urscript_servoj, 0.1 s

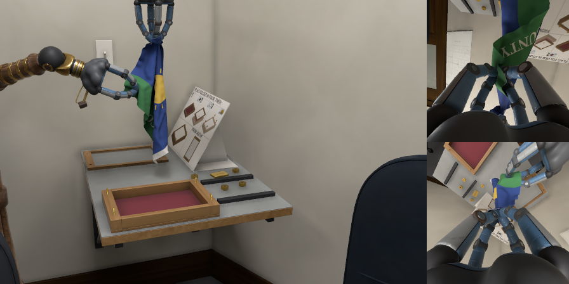R joints 79 98 -80 129 102 -92 14, 503 -371 513, 0 0 -100, 80 60 0, 0, tips 0 -5 179, 13 4 180, 3 12 177, -12 1 180. L joints 26 40 -105 124 -2 -52 9, 446 -312 337, 42 -82 -38, 37 54 -76, 4, tips 0 13 174, 11 -1 173, 2 -11 173, -10 2 173. Torso joints 504. Base. Camera -886 -980 587, 92 26 -29, 28 -96 1
servoj([1.3701, 1.7185, -1.4045, 2.2475, 1.7886, -1.6018, 0.2523]) # right
rq_move(255) # right
set_thumb([0.000, -0.005, 0.179]) # right
set_index([0.013, 0.004, 0.180]) # right
set_middle([0.003, 0.012, 0.177]) # right
set_ring([-0.012, 0.001, 0.180]) # right
servoj([0.4460, 0.7006, -1.8300, 2.1711, -0.0335, -0.9099, 0.1522]) # left
rq_move(249) # left
set_thumb([0.000, 0.013, 0.174]) # left
set_index([0.011, -0.001, 0.173]) # left
set_middle([0.002, -0.011, 0.173]) # left
set_ring([-0.010, 0.002, 0.173]) # left
set_torso([0.504])
set_base([0.000, 0.000, 0.0000])

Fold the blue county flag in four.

servoj([1.3836, 1.7194, -1.4136, 2.2407, 1.7809, -1.5959, 0.2313]) # right
set_thumb([0.000, 0.018, 0.163]) # right
set_index([-0.021, 0.000, 0.155]) # right
set_middle([0.000, -0.016, 0.157]) # right
set_ring([0.024, 0.000, 0.154]) # right
servoj([0.4002, 0.6859, -1.7947, 2.2326, -0.0181, -1.1012, 0.1672]) # left
rq_move(255) # left
set_thumb([0.000, 0.001, 0.166]) # left
set_index([-0.009, 0.000, 0.160]) # left
set_middle([0.000, 0.007, 0.160]) # left
set_ring([0.008, 0.000, 0.160]) # left
set_base([0.000, 0.000, 0.0003])
